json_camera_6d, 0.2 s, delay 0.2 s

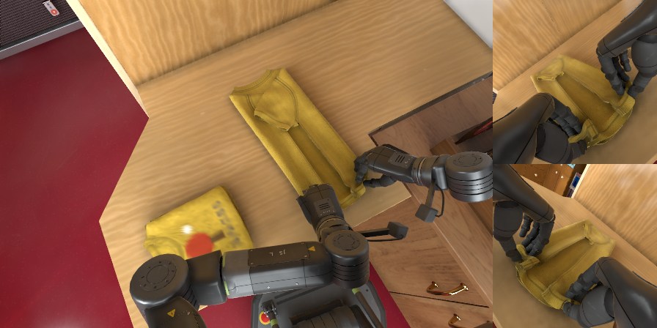R 281 36 723, -15 36 92, -75 -65 14, 5, tips 16 34 125, 21 52 126, 4 56 125, -13 55 122, -28 58 109. L 180 95 707, 15 21 97, 27 93 -25, 11, tips 16 -31 125, 21 -56 126, 4 -57 125, -12 -56 122, -28 -57 109. Base. Camera 1532, -3 -34 -94
{"right": {"position": [0.281, 0.036, 0.723], "rotation": [-0.646, 0.669, -0.368, -0.749, -0.649, 0.135], "gripper": 0.005, "thumb": [0.016, 0.034, 0.125], "index": [0.021, 0.052, 0.126], "middle": [0.004, 0.056, 0.125], "ring": [-0.013, 0.055, 0.122], "little": [-0.028, 0.058, 0.109]}, "left": {"position": [0.180, 0.095, 0.707], "rotation": [0.950, -0.301, -0.082, 0.273, 0.930, -0.246], "gripper": 0.011, "thumb": [0.016, -0.031, 0.125], "index": [0.021, -0.056, 0.126], "middle": [0.004, -0.057, 0.125], "ring": [-0.012, -0.056, 0.122], "little": [-0.028, -0.057, 0.109]}, "base": [0.000, 0.000, 0.000]}

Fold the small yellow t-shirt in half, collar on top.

{"right": {"position": [0.277, 0.033, 0.725], "rotation": [-0.646, 0.669, -0.368, -0.748, -0.650, 0.134], "gripper": 0.000, "thumb": [0.015, 0.036, 0.125], "index": [0.021, 0.048, 0.125], "middle": [0.004, 0.048, 0.125], "ring": [-0.013, 0.047, 0.122], "little": [-0.027, 0.049, 0.109]}, "left": {"position": [0.179, 0.092, 0.711], "rotation": [0.950, -0.301, -0.080, 0.274, 0.930, -0.246], "gripper": 0.000, "thumb": [0.015, -0.038, 0.124], "index": [0.021, -0.048, 0.125], "middle": [0.004, -0.049, 0.125], "ring": [-0.012, -0.048, 0.122], "little": [-0.028, -0.049, 0.109]}, "base": [0.000, 0.000, 0.000]}
